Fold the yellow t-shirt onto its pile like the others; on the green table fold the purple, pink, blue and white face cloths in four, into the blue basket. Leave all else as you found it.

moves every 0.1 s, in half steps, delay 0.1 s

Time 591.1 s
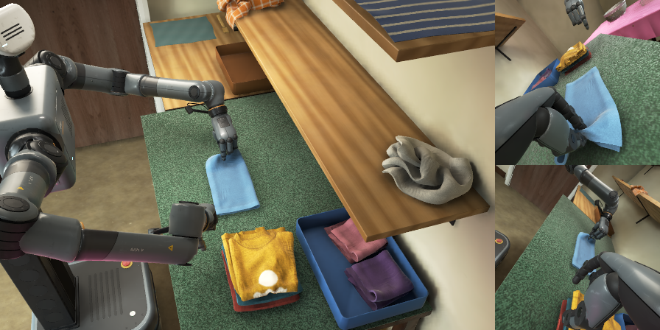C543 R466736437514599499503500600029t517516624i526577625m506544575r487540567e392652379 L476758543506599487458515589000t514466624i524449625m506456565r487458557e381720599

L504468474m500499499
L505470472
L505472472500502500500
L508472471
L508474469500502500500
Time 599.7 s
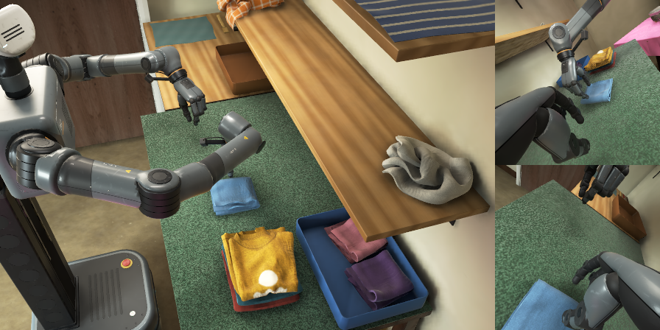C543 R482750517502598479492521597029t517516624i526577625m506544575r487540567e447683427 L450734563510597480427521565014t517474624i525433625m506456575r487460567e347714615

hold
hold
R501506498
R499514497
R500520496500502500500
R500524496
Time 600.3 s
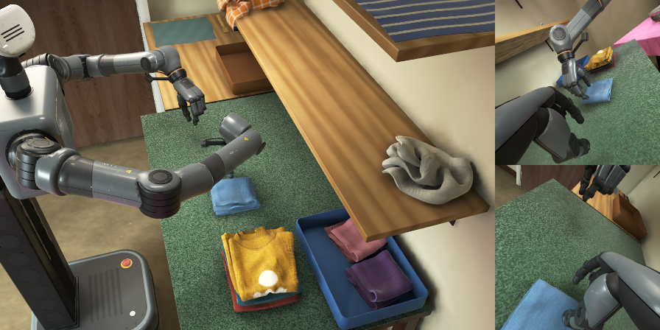C543 R482752516502598479492521597029t517516624i526577625m506544575r487540567e447684428 L450734563510597480427521565014t517474624i525433625m506456575r487460567e346714615

R500526494500502500500
R500526494500502500500
R502524496500502500500
R500524496500502500500
R500522496
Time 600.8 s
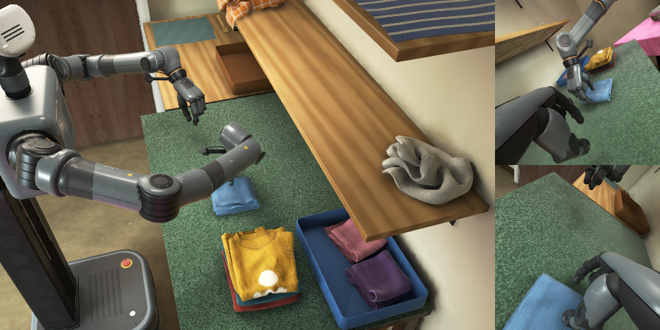C543 R482759515501598479493521598029t517516624i526577625m506544575r487540567e447687427 L450734563510597480427521565014t517474624i525433625m506456575r487460567e346714615

R501516498500502500500
R500508500
hold
hold
hold
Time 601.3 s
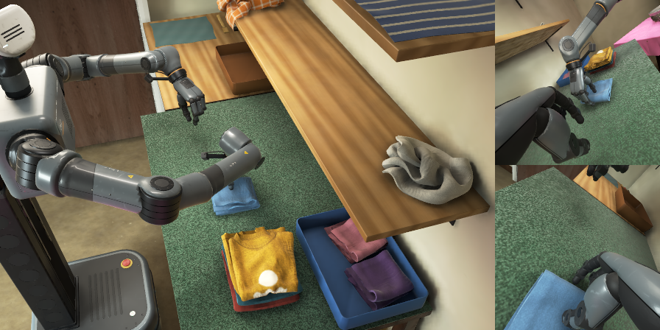C543 R482762514501598479495521598029t517516624i526577625m506544575r487540567e446689427 L450734563510597480427521565014t517474624i525433625m506456575r487460567e346714615

R500502500
R500504500
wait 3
R500502500
R500504500
hold
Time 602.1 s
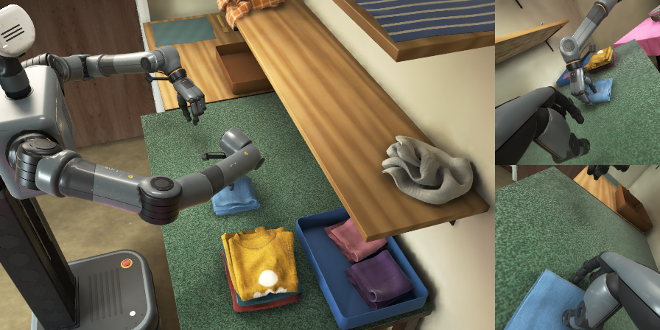C543 R482763514501598479495521598029t517516624i526577625m506544575r487540567e446689428 L450734563510597480427521565014t517474624i525433625m506456575r487460567e346714615

hold
hold
R500502500t499500500
hold
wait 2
R500502496t500503500i500497500
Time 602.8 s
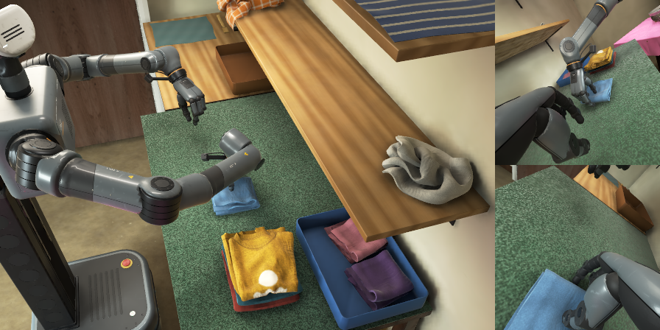C543 R482764515501598479495521598029t517515624i526577625m506544575r487540567e446690428 L450734563510597480427521565014t517474624i525433625m506456575r487460567e346714615

R499502491t500505500i499495500
R500502489t500505500
R502502490t500504500i499495500
R502502490t500504500i499495500
R500502489t500503500
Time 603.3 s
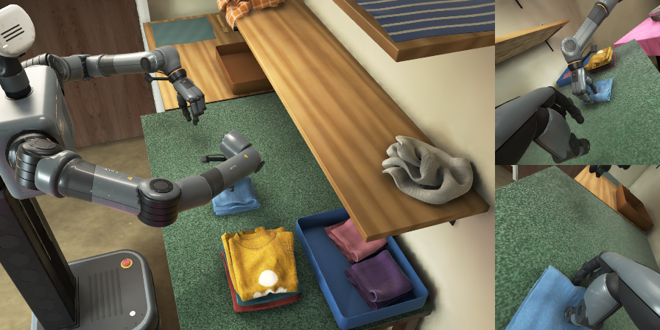C543 R482764512501598479495521598019t517522624i526571625m506544575r487540567e446690426 L450734563510597480427521565014t517474624i525433625m506456575r487460567e346714615

R500502489t500503500i499495500
R502502490t500503500i499494500
Rt500503500
Rt500503500i499493499
Ri499493499
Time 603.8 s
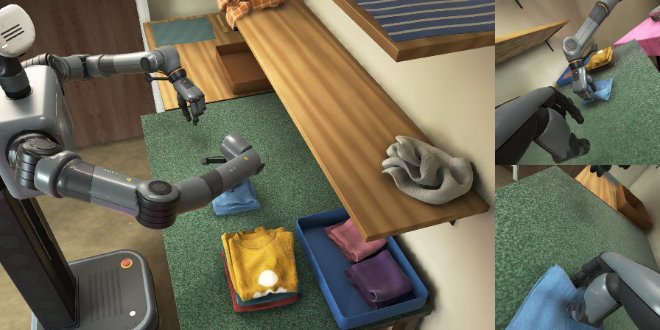C543 R482764511501598479495521598011t517528623i525566625m506544575r487540567e445689425 L450734563510597480427521565014t517474624i525433625m506456575r487460567e346714615

Rt500503500
Rt500504500i500494500
Ri499494500
Rt500505500i499493499
Rt500506500i500496499
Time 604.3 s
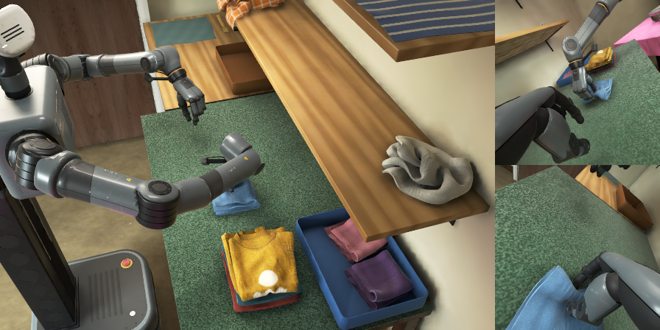C543 R482764511501598479495521598007t517529624i525561626m506544575r487540567e445689424 L450734563510597480427521565014t517474624i525433625m506456575r487460567e346714615

Rt500507498i499490497m500500499
Rt501514496i498483494m500500497r500500497
R501502498t502519493i498478491
R501496498503500499500t502519494m500500497r500500497
R500488500504502500500m500500497r500500497
R500480500504502500500m500500497r500500497
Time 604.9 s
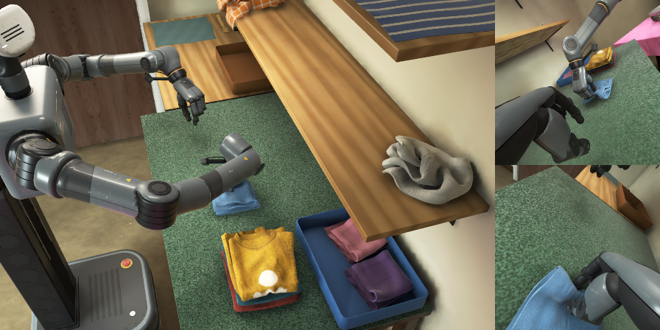C543 R482763510501598479495521598002t517531623i524555625m506544572r487540564e445689424 L450734563510597480427521565014t517474624i525433625m506456575r487460567e346714615

R501472498506502500500m500500497r500500497
R499466497506504500500m500500497r500500497
R500462494508506501500m500500497
R500454496511506500500i499484493m500500497r500501498
R500450494511506500500m500500497r500501498
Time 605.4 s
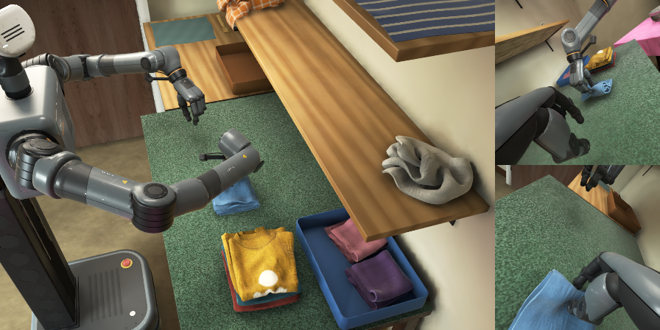C543 R482756510500599485499515599002t516532623i524555624m506544567r487540559e444686419 L450734563510597480427521565014t517474624i525433625m506456575r487460567e346714615

R501444492513508501500
R501438492515510500500m500501498r500501499
R500438489517510500500
R500440489520512499500r500502499
R500450489519514497500
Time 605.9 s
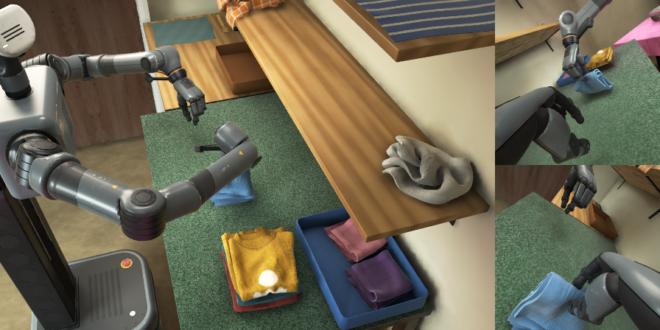C543 R483740508500600498507502600001t515532623i524555624m506545564r487541557e440682410 L450734563510597480427521565014t517474624i525433625m506456575r487460567e346714615

R501458492515516495500
R501464492515518495500
R501468492516518493500
R501470492516518493500
R500472494516518493500
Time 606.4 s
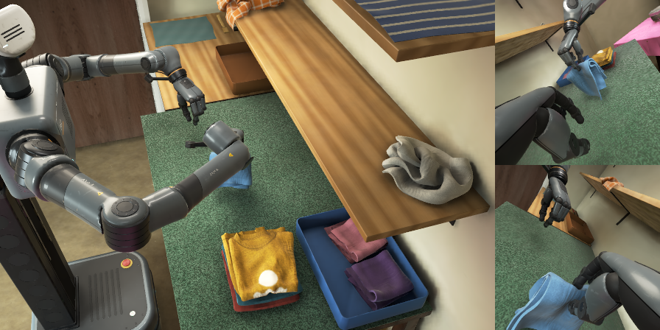C543 R483728506506599514522485596001t514533623i524555624m506545563r486543556e434678401 L450734563510597480427521565014t517474624i525433625m506456575r487460567e346714615

R500474494516518493500
R500474494516518493500
R501478492514518493500
R501480492514516493500
R501482492516516493500
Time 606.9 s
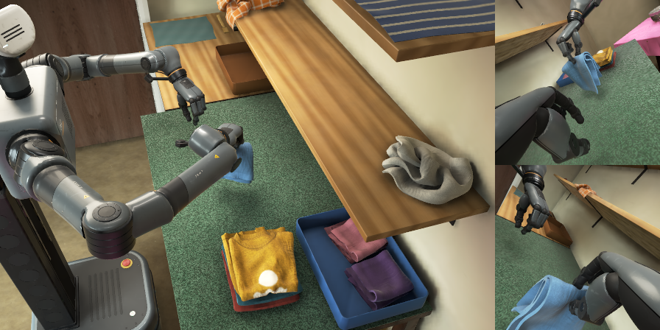C543 R484721504517595525537470588000t513533623i524555624m506545563r486543556e428674394 L450734563510597480427521565014t517474624i525433625m506456575r487460567e346714615

R502486494516518493500e482468486
R497492501510512496500e493446501
R500494500505508498500e497428512
R502494496505508498500e495422517
R502496496505508498500e494428519 L500500500
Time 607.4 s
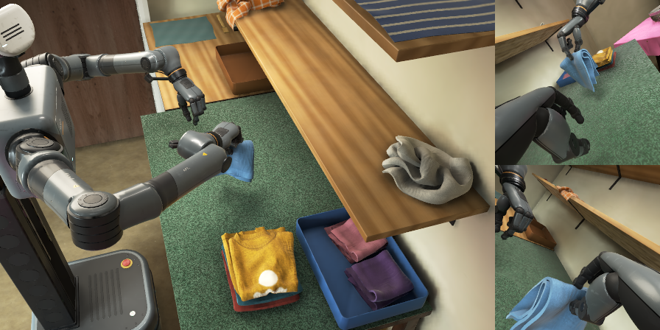C543 R484717504525591533546459579000t513533623i524555624m506545563r486543556e425662393 L450734563510597480427521565014t517474624i525433625m506456575r487460567e346713615

R501496492504510500500e497430524
R505494489504512500500
R510492485504516500500
R513492484503518499500e491444529
R514490482504520500500e490474509
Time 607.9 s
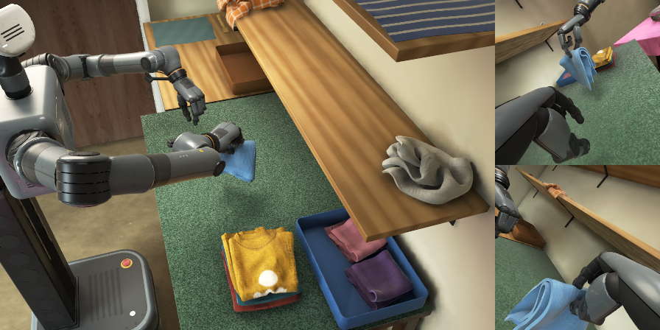C543 R486715502530589536553454571000t512534623i524555624m506545563r486543556e423642400 L450734563510597480427521565014t517474624i525433625m506456575r487460567e346713615

R517492479506524500500e492500493
R520494478506524500500e493510486
R520494478506524500500e496510490
R520492482509524499500e497508492
R519494484509524499500e500506496
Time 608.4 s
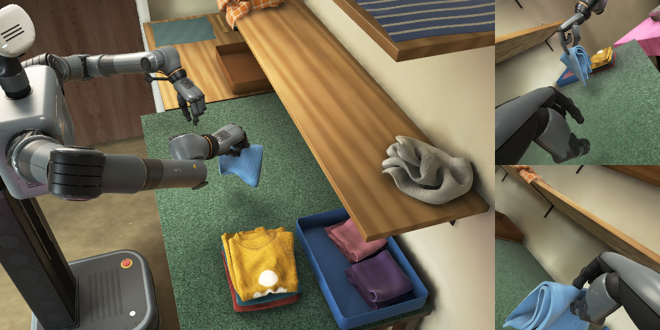C543 R491713497537587533567451556000t512534623i524554624m506545563r486543556e420640399 L450734563509597480427521565014t517474624i525433625m506456575r487460567e346713615

R518496483507524499500e502506496
R518496483506524500500e505508498
R517500485506524502500e507506503
R518500488505524504500e509506506
R517500490503524503500i499485494e510506506
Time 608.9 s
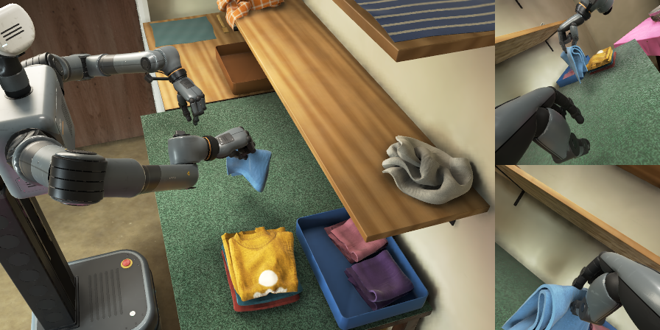C543 R496712492543585530577448536000t511534622i524554624m506545563r486543556e421642398 L450734563510597480427521565014t517474624i525433625m506456575r487460567e346713615

R516500492503524503500e512504507
R515502489502524505500e513506510
R515502489502524505500t508517495i499485493e513508510
R516502492502522505500e515510510
R516504493503522503500t508517495e517510511
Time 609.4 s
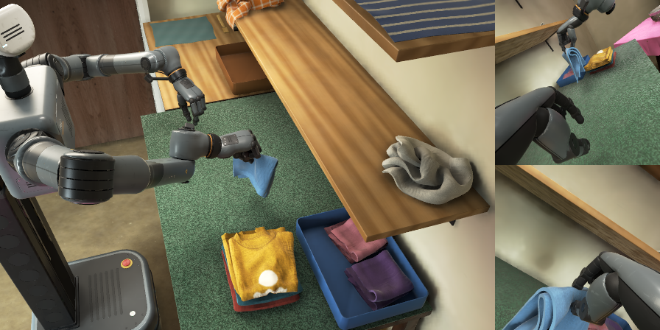C543 R501712489545586522586451516000t510533623i524552624m506545563r486543556e424644400 L450734563510597480427521565014t517474624i525433625m506456575r487460567e346714615

R513504495503520503500e517508511
R513502495503518503500e514506512
R511502494501516503500e513504512 L500500500
R509504495501514503500e511504511
R508504497501512503500e510508508
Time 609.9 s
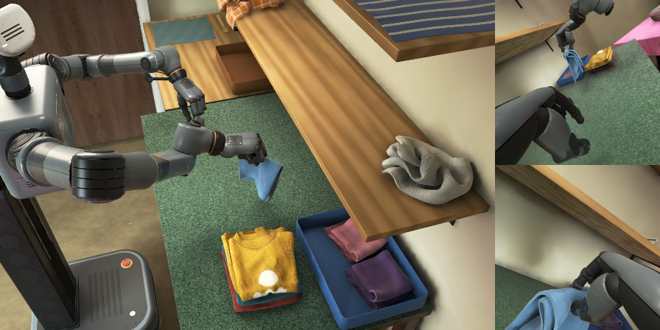C543 R505713487545588516589454499000t510533622i524552624m506545563r486543556e428646403 L450734563510597480427521565014t517474624i525433625m506456575r487460567e346713615

R507502499501510503500
R505502498500508500500e507508503
R503500499500506500500e506510500
R503500499
hold
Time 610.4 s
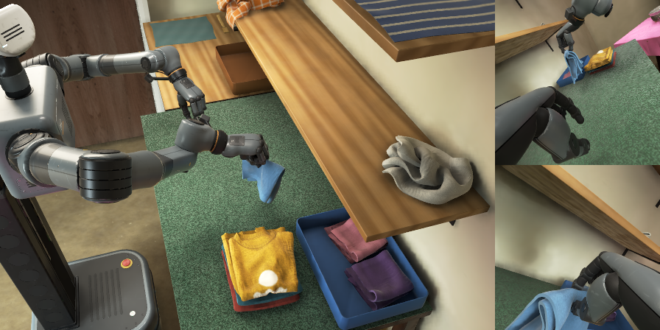C543 R507714486545588513589456490000t510533622i524552624m506545563r486543556e430648405 L450734563510597480427521565014t517474624i525433625m506456575r487460567e346713615

hold
hold
hold
hold
hold
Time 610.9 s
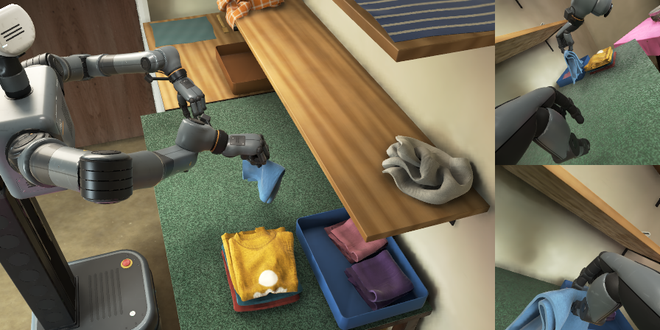C543 R507714486545588513589456490000t510533622i524552624m506545563r486543556e431648405 L450734563510597480427521565014t517474624i525433625m506456575r487460567e346714615

hold
hold
hold
hold
hold
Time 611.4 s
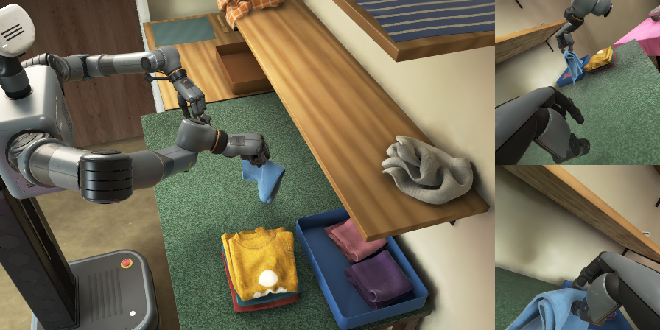C543 R507714486545588513589456490000t510533622i524552624m506545563r486543556e431648405 L450734563510597480427521565014t517474624i525433625m506456575r487460567e346714615

B502500500
B511500500
B526500500
B540500500
B548500500
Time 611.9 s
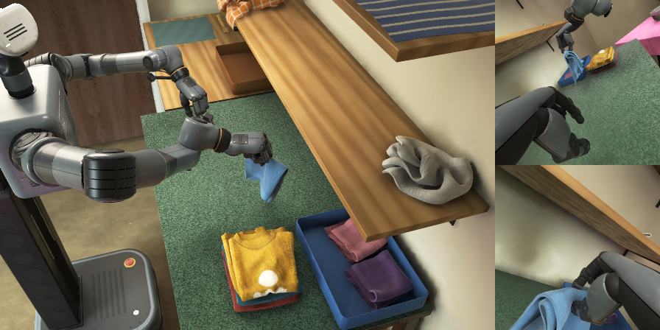C543 R511713487546588513589455490000t510533622i524552624m506545563r486543556e436648406 L454733564510597480427521565014t517474624i525433625m506456575r487460567e351714617

B547500500
R498500499 B539500501
B525500501
hold
hold
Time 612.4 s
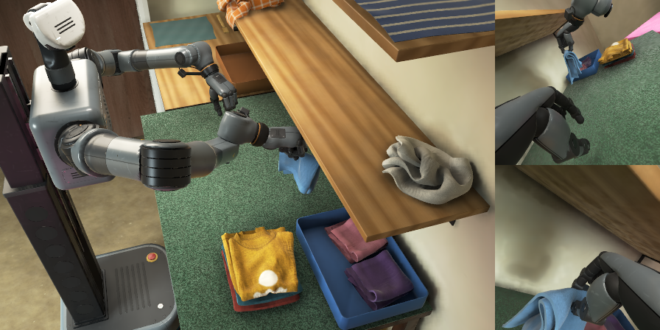C543 R534715494545589513589456490000t510533622i524552624m506545563r486543556e457648413 L477735571509597480427520565014t517474624i525433625m506456575r487460567e373713623

B500500500
hold
hold
hold
hold
